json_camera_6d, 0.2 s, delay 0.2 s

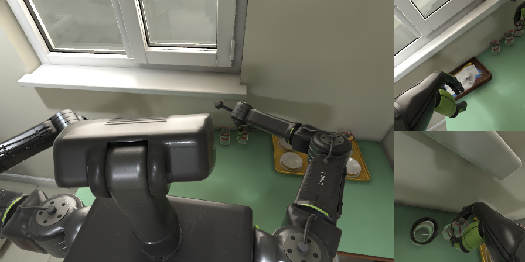R 200 1 1024, 0 67 74, 58 -61 55, 36, tips 15 18 124, 24 70 125, 7 68 125, -9 40 58, -21 40 53. L -288 42 874, 17 69 70, -23 72 -66, 21, tips 15 -29 124, 23 -65 126, 7 -65 125, -10 -40 66, -21 -39 60. Base. Camera 819, -5 -70 -71
{"right": {"position": [0.200, 0.001, 1.024], "rotation": [-0.818, -0.427, 0.386, 0.576, -0.606, 0.549], "gripper": 0.036, "thumb": [0.015, 0.018, 0.124], "index": [0.024, 0.070, 0.125], "middle": [0.007, 0.068, 0.125], "ring": [-0.009, 0.040, 0.058], "little": [-0.021, 0.040, 0.053]}, "left": {"position": [-0.288, 0.042, 0.874], "rotation": [0.959, 0.044, -0.281, -0.225, 0.719, -0.658], "gripper": 0.021, "thumb": [0.015, -0.029, 0.124], "index": [0.023, -0.065, 0.126], "middle": [0.007, -0.065, 0.125], "ring": [-0.010, -0.040, 0.066], "little": [-0.021, -0.039, 0.060]}, "base": [0.000, 0.000, 0.000]}

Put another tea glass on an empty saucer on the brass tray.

{"right": {"position": [0.242, -0.007, 1.000], "rotation": [-0.818, -0.426, 0.386, 0.575, -0.605, 0.550], "gripper": 0.021, "thumb": [0.016, 0.031, 0.122], "index": [0.023, 0.064, 0.124], "middle": [0.006, 0.063, 0.124], "ring": [-0.010, 0.041, 0.057], "little": [-0.021, 0.041, 0.051]}, "left": {"position": [-0.288, 0.042, 0.874], "rotation": [0.959, 0.045, -0.279, -0.225, 0.719, -0.658], "gripper": 0.021, "thumb": [0.015, -0.028, 0.124], "index": [0.023, -0.065, 0.126], "middle": [0.007, -0.065, 0.126], "ring": [-0.010, -0.040, 0.066], "little": [-0.021, -0.039, 0.059]}, "base": [0.000, 0.000, 0.000]}
